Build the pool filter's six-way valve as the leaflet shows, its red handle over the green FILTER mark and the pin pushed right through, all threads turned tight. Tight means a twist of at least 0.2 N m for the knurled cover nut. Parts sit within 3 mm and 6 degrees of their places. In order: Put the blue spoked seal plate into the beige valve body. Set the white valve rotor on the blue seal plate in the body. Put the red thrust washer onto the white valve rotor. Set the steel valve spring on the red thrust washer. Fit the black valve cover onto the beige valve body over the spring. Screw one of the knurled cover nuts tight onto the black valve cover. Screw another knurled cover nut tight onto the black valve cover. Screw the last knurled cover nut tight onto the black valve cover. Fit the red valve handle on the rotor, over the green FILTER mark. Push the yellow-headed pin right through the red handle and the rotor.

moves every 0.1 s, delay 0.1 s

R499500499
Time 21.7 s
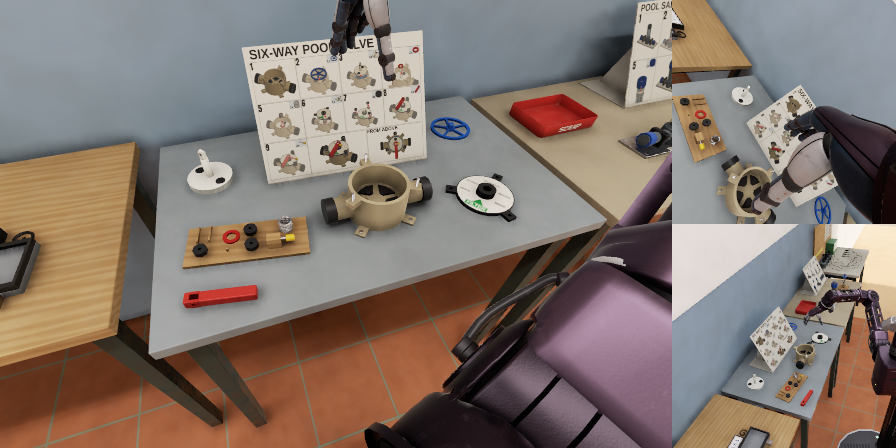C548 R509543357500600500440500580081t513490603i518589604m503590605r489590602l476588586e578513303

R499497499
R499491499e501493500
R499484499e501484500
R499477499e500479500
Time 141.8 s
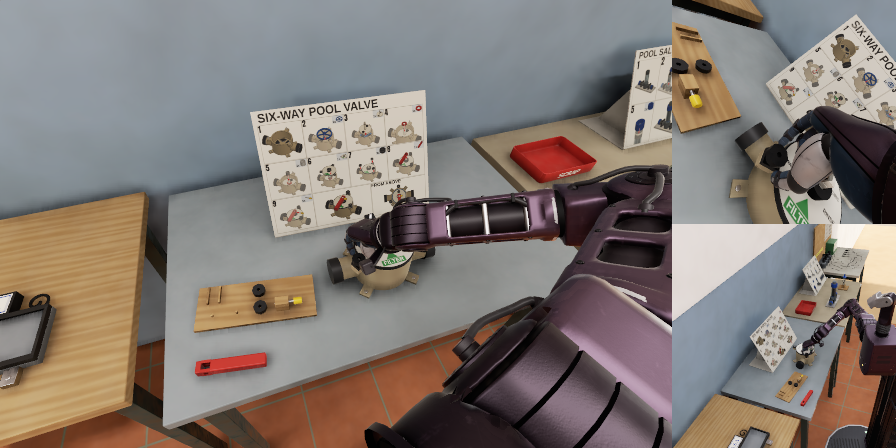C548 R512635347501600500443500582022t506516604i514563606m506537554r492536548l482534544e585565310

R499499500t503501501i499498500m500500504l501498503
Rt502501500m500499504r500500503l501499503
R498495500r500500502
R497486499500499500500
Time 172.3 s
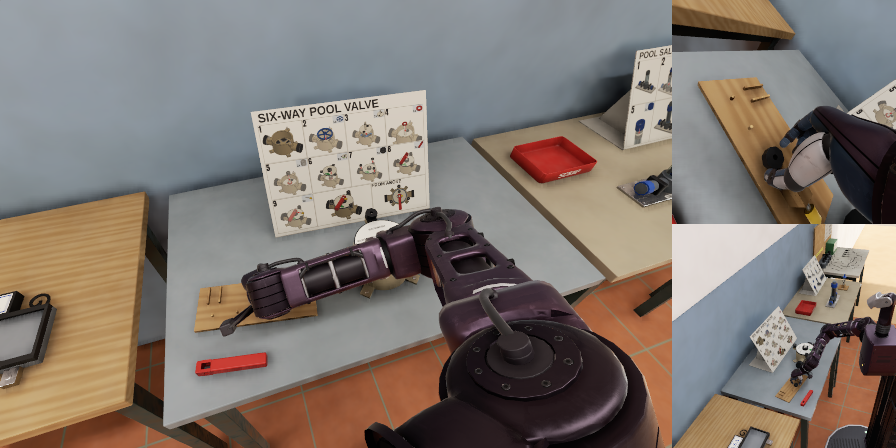C548 R462653332500600500449500586016t513519604i513559605m505536562r491534555l482533550e539594323

R500502499t501504499i501495498m500500499r500500499
Rt501509497i502490496m500500497r500500498l501500498
Rt501512497i502487496
Rm500500497r500500498
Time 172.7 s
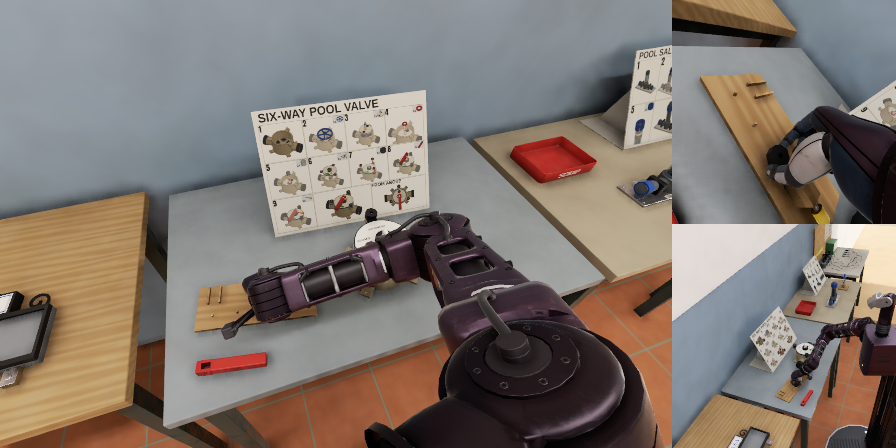C548 R461655331500600500449500586011t513522604i513556605m506537562r491534554l482533550e539595323

Rt501512497i502487497m500500497r500500498l501500498
Rr500500498
Rm500500497r500500498l500500498
R500498499r500500498l500500498
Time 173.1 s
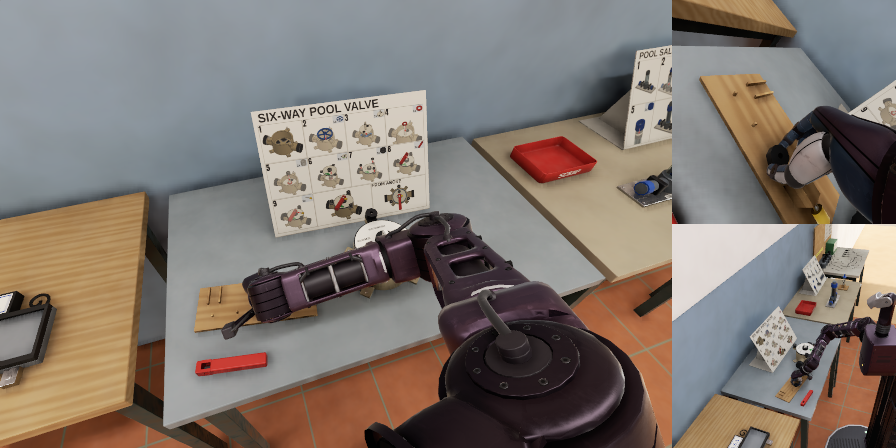C548 R462655331500600500449500586011t513523604i513555605m506537557r491534552l483533547e539595323

R500490499
R503481500500499500500m500500498r500500498l500501498
R514474504500494500500
R527470508500489500500
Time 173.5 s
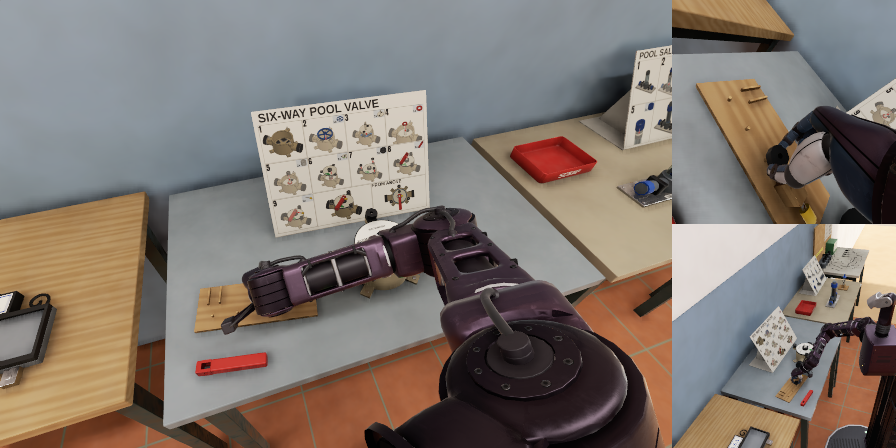C548 R463650332500600500448500585011t513522604i513555605m506537555r492534550l482533545e540594324

R537472511500486500500m500501498r500501498l500501499
R542476512500483500500
R544479513500482500500
R544479513500482499500
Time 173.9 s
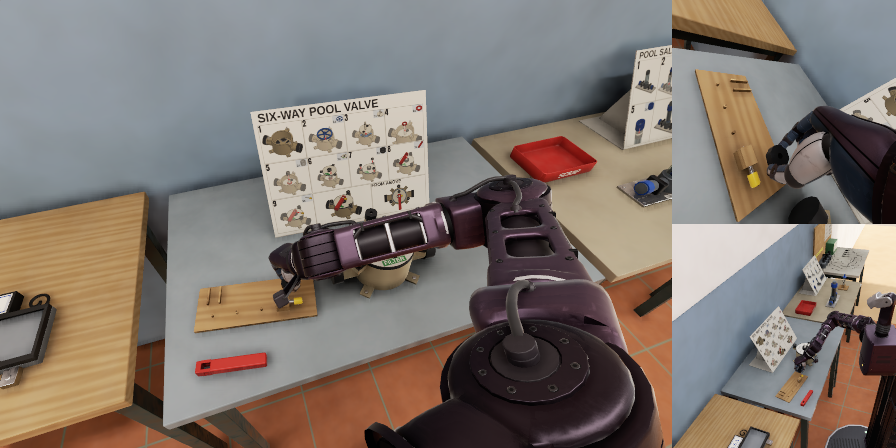C548 R479638337500600500430500571011t513522604i513555605m506538553r492535548l482535543e559580325

R544480513500482499500
R544480514499482500500
R545481514499482500500
R544483513500483500500
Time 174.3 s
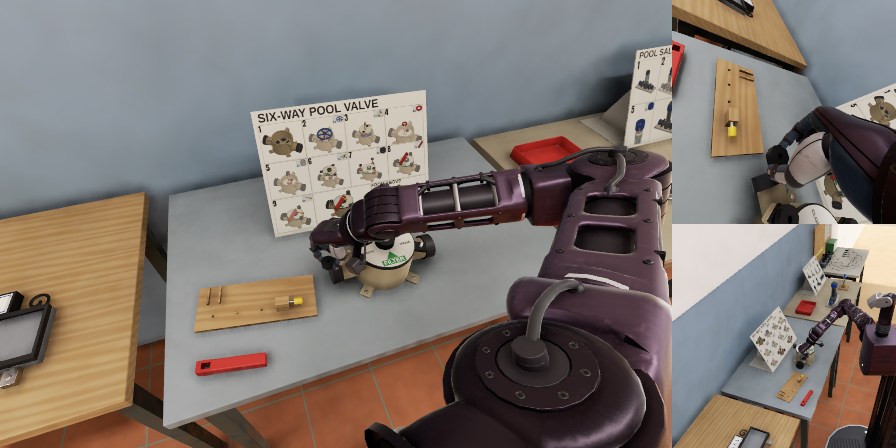C548 R499630343500600500413501550011t513522604i513555605m506538553r492535548l482535543e578564317

R544486514500483500500
R544488515500482500500
R543490514500482500500t502513496r500501499l500501499
R543492513500481500500
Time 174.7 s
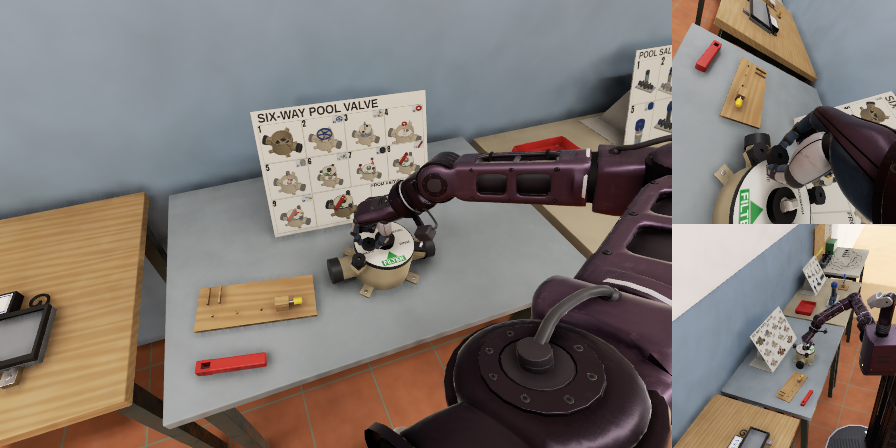C548 R519624350500600500403500526011t513523604i513555605m506538553r492535548l482535543e588554308

R542498512500481500500
R541505512500482500500
R538510512500483500500
R532513511500486500500
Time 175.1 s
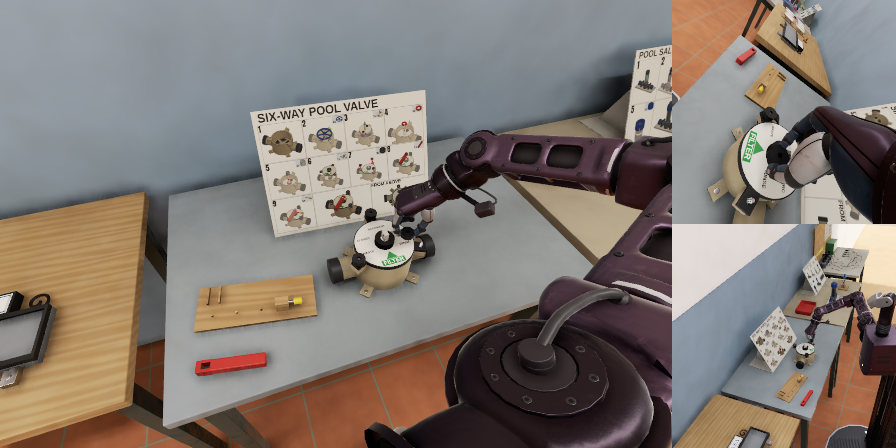C548 R538624355499600501400499499011t513523604i513555605m506538553r492536547l481536542e590552305

R521515507500491499500
R509515502500495499500
R502509500
R500503499500500499500
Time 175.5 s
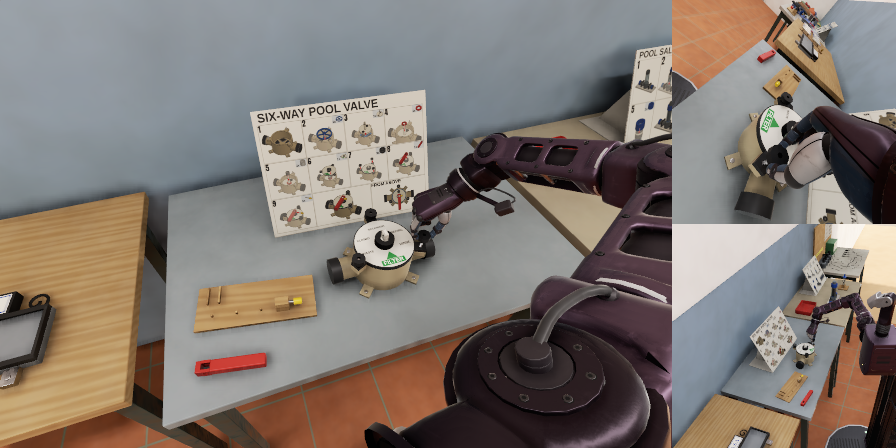C548 R546630358499600500401499487011t513523604i513555605m506538553r492536547l481536542e588555308

R499500499
hold
hold
hold
R498499499
